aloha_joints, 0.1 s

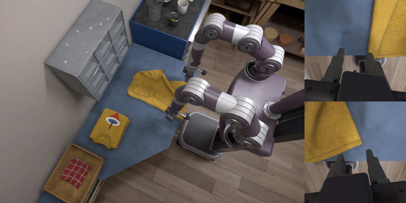R joints -2 60 15 108 -23 -3 16, 383 -171 858, 0 2 -100, 18 -98 -2, 44. L joints -6 43 40 94 -4 3 -1, 377 154 877, -1 0 -100, -20 -98 0, 43. Torso joints 846. Base. Camera 381 450 1957, 14 -30 -94, -91 -41 0
[-0.112, 0.751, 0.698, 1.644, -0.067, 0.052, -0.025, 0.46, -0.039, 1.051, 0.264, 1.877, -0.409, -0.057, 0.271, 0.47, 0.846, 0.000, 0.000, 0.000]

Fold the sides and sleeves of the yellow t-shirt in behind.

[-0.150, 0.769, 0.732, 1.616, -0.070, 0.030, 0.061, 0.46, -0.013, 1.236, 0.049, 1.913, -0.661, -0.066, 0.387, 0.47, 0.846, 0.000, 0.000, 0.000]
